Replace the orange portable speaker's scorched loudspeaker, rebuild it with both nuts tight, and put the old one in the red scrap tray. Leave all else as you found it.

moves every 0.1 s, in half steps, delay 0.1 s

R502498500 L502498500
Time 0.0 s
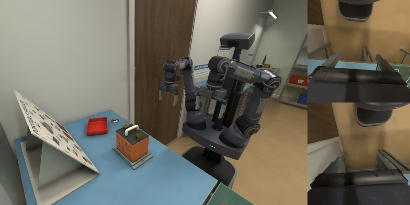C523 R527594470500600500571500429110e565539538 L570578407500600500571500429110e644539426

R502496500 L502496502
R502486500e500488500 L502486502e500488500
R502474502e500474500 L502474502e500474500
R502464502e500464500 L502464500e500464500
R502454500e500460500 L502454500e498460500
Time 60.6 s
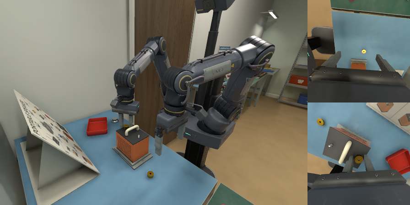C523 R472595391500600501402499521026e503507457 L517583350500600500429500429110e587505382

hold
hold
R502498504500454500500
R502498504500408498500
R502498502500390498500
R502498502500390500500e468510514
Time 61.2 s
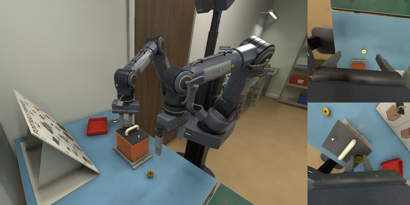C523 R472595391500600500401500487025e501507459 L517583350500600500430500429110e587505382

R502498502500390500500
R502498502500388498500
R502498502500392498500
R502498502500390498500
R500498502500388500500
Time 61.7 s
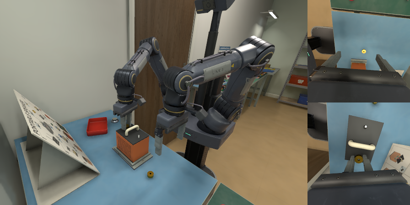C523 R472595391500600500471500404025e492509463 L517583350500600500429500429110e587505382

R500498502500392500500
R500498502500390500500
R502498502500390500500
R502498502500388500500e470516508
R502498502500390500500
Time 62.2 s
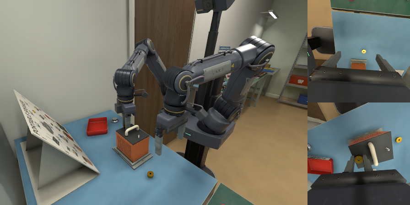C523 R472594391500600500568500426025e486512465 L517583350500600500429500429110e587505382

R502498502500388500500
R502498502500390500500
R502498502500388500500
R502498502500388500500
R502498502500388500500
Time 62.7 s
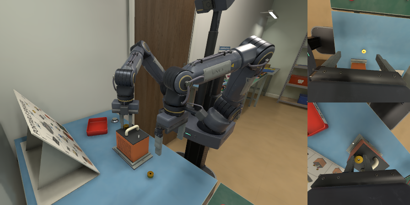C523 R472594391500600500599500511025e481515467 L517583350500600500430500429110e587505382

R502498502500390500500e474524502
R502498502500390500500
R502498502500388500500
R502498502500390500500
R502498502500390500500
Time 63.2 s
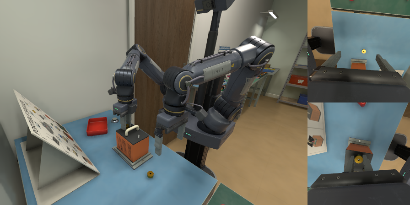C523 R472594391500600500530500595025e474521469 L517583350500600500429500429110e587505382

R502498502500390500500
R502498502500388500500
R502498502500390500500e478526500
R502498502500392500500
R502498502500390500500
